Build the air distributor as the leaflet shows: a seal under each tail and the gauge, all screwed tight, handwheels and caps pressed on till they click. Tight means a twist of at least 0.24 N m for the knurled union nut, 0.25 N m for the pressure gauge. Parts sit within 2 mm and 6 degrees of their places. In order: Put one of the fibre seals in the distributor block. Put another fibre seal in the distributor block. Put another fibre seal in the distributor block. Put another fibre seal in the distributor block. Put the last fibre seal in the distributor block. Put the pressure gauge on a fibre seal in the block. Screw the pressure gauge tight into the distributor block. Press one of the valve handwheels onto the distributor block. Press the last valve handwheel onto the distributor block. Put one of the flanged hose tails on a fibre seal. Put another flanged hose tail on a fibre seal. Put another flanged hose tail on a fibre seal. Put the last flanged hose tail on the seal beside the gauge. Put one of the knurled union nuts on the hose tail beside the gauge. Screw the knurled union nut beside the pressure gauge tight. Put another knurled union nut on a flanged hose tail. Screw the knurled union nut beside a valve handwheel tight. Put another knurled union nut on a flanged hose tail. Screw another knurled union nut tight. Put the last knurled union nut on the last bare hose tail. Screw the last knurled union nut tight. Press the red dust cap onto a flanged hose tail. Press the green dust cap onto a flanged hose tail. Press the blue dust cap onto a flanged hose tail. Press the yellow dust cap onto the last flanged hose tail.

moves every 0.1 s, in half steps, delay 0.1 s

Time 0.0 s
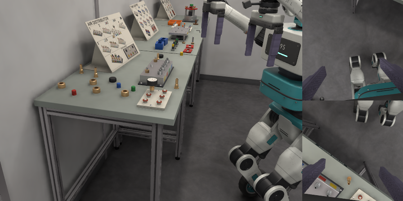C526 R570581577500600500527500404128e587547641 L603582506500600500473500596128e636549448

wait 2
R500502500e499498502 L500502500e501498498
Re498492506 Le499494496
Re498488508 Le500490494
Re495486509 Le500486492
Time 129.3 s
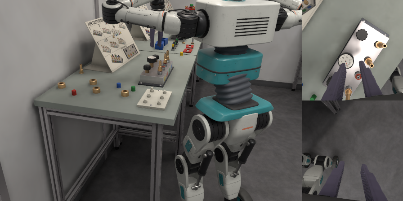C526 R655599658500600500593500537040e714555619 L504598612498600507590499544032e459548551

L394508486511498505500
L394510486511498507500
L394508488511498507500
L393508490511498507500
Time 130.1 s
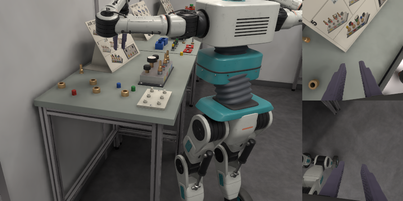C526 R655599658500600500593500537040e714555619 L457601606489597523589499546032e459554517

L391508504509500506500
L392508508507500504500
L393508512507498504500
L395508519507498504500
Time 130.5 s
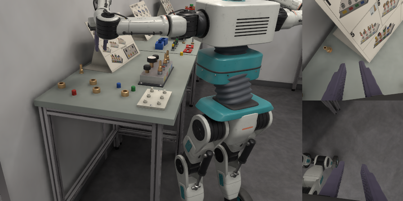C526 R655599658500600500593500537040e714555619 L433603605485594530589499546032e460555514

Re500502500 L400508527507498504500e492494537
L415508529507498506500
L439502527
L466502518503500503500
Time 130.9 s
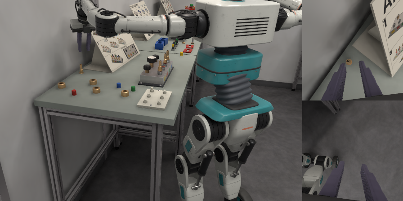C526 R655599658500600500593500537040e714555619 L411605609482592534588499547032e458554521

L487500511
hold
hold
hold
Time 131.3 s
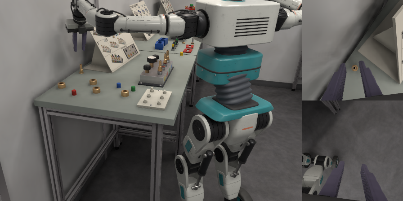C526 R655599658500600500593500537040e714555619 L406605612481592536588499547032e458554524

L500514500
L500532500501500502500
L502552501
L500564500500500500500
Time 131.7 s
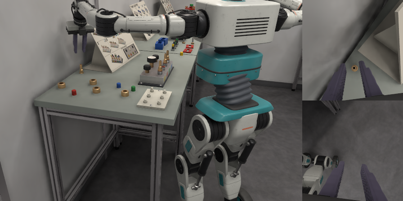C526 R655599658500600500593500537040e714555619 L406608612481591536588500547032e458555523

L500564500
L502554501
L502544501
L500540500
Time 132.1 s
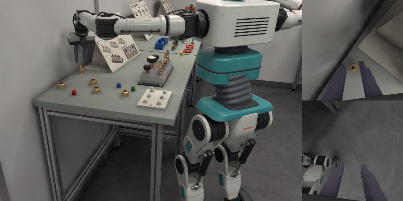C526 R655599658500600500593500537040e714555619 L406622612481591536588500547032e458557523

L500534500
L500528500
L501516498
hold
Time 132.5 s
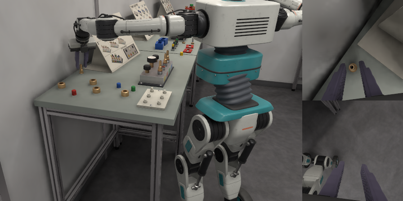C526 R655599658500600500593500537040e714555619 L407629612481591536588500547032e458559524

hold
L498500499500500500475
hold
hold
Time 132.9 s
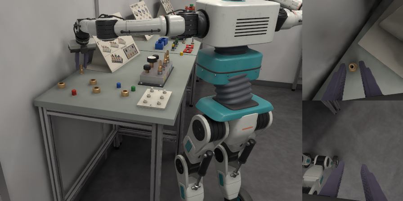C526 R655599658500600500593500537040e714555619 L406630612481591536588500547032e458559523

hold
hold
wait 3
L504478501500504500500
L511458499500510500500
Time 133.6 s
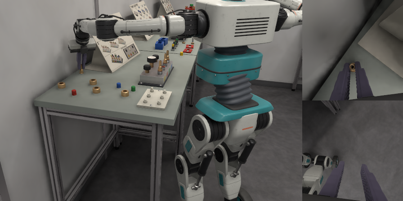C526 R655599658500600500593500537040e714555619 L406630612481591536588500547013e458559523

L532442488500520500500
L560438479500528500500
L580448474500542500500
L593466469499552498500
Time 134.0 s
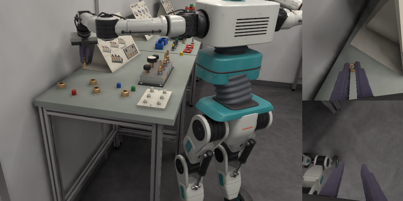C526 R655599658500600500593500537040e714555619 L414619609485591538594501535013e459557517

L600478467499550498500
L605484466501544498500
L608486467501542498500
L609486472499540498500
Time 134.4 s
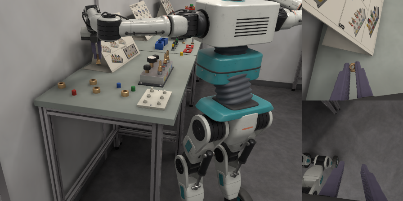C526 R655599658500600500593500537040e714555619 L435613603499591541600501500013e463555505

L610488476499540498500
L610488478499542498500
L610486482499542498500e506504485
L611486487499540498500e499506496
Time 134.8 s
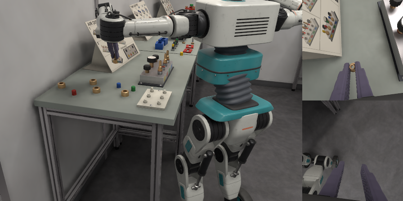C526 R655599658500600500593500537040e714555619 L458610598511591539595501470013e466554498

L612486493501540498500e496502505
L611486495501540498500e489500516
L612486499499540498500
L609486503499540498500
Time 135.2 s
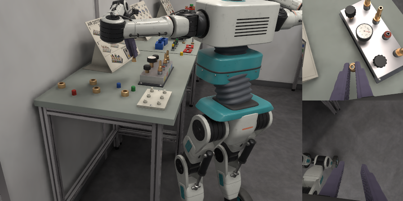C526 R655598658500600500593500537040e714555619 L483607596523591534582501443013e466555499

L607488504501548498500
L603490503501552498500
L592496504501538498500
L575504506501522498500
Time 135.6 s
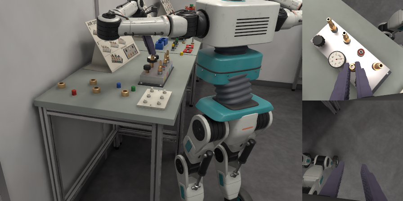C526 R655599658500600500593500537040e714555619 L506604597533592523557500418013e461555511

L545512504501510498500
L516516500500504500500
L504512499500502500500
hold
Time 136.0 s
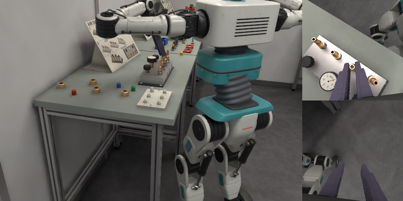C526 R655599658500600500593500537040e714555619 L517606598536591519548500412013e459555519

hold
hold
L498510501
L499522502
